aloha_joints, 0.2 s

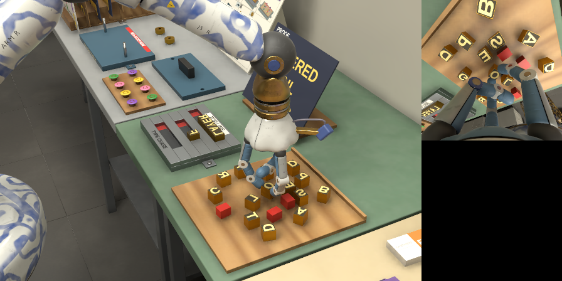R joints 15 49 -29 82 27 56 130, 518 -298 36, 1 1 -100, -100 1 -1, 29, tips 0 28 103, 18 11 147, -16 9 147. Torso joints 540. Base. Camera -186 -798 689, 62 56 -54, 65 -76 -4
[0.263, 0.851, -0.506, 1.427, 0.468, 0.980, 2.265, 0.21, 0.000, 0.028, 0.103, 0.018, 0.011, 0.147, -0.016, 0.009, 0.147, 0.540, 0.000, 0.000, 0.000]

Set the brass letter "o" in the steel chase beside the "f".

[0.252, 0.819, -0.520, 1.422, 0.453, 1.016, 2.273, 0.10, 0.000, 0.028, 0.102, 0.012, 0.010, 0.144, -0.010, 0.008, 0.145, 0.540, 0.000, 0.000, 0.000]
